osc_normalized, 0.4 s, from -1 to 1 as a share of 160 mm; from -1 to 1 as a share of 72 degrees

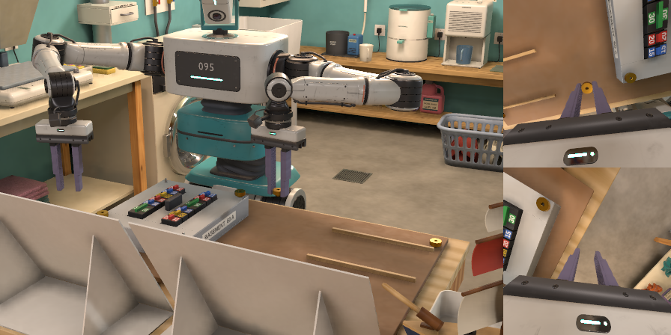R 508 -191 111, 0 -1 -100, 37 -93 1, 37. L 299 290 111, 0 1 -100, -10 -99 -1, 26. Base. Camera 1746 979 749, -83 -44 -34, -46 89 -1

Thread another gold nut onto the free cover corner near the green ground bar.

[0.000, 0.000, 0.000, 0.000, 0.000, 0.000, 0.43, 0.051, -0.585, -0.003, -0.001, -0.003, 0.226, 1.00, 0.000, 0.000, 0.000]
